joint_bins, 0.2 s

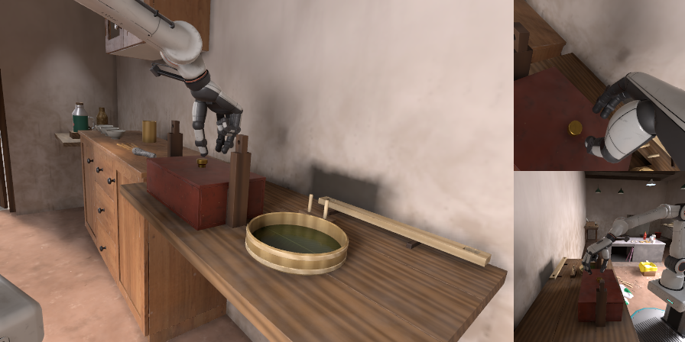R joints 9 2 105 -4 38 -16, 663 -59 174, 6 1 -100, 99 -10 6, 50, tips 21 31 176, 33 102 178, 9 102 178, -14 57 93, -30 55 84. Torso joints 369. Base. Camera -16 -585 307, 85 47 -22, 50 -86 8

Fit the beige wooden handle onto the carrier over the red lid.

143 137 117 140 124 111 94 128 128 128 128 128 128 128 128 128 128 128 128 128 128 128 128 128 128 128
